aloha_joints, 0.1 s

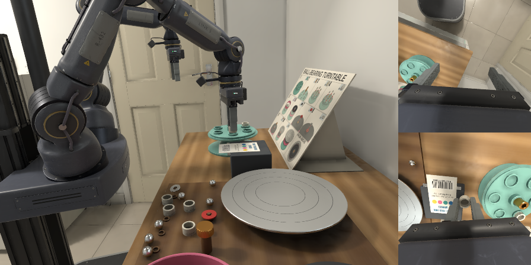R joints -21 40 -10 85 -15 60 27, 519 -123 127, 0 0 -100, 11 99 0, 25. L joints -16 7 -12 98 -19 78 8, 402 263 267, 0 0 -100, 0 100 0, 110. Torso joints 466. Base. Camera 282 -843 329, 17 95 -28, 98 -20 -8
[-0.283, 0.117, -0.218, 1.704, -0.333, 1.359, 0.143, 1.00, -0.360, 0.702, -0.179, 1.490, -0.264, 1.053, 0.467, 0.22, 0.466, 0.000, 0.000, 0.000]

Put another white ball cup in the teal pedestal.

[-0.283, 0.117, -0.218, 1.703, -0.332, 1.360, 0.142, 1.00, -0.392, 0.842, -0.159, 1.279, -0.243, 1.134, 0.500, 0.00, 0.466, 0.000, 0.000, 0.000]
